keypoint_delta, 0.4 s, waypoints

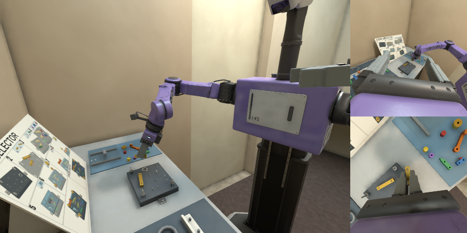R -146 350 600, -45 89 3, 5 -1 100, 11. L 231 27 309, -89 9 45, 45 3 89, 94. Base. Camera 429, -1 31 95, 100 2 0

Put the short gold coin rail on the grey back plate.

R532500413510499571530500541 L500500500500500500500500500 B500500500
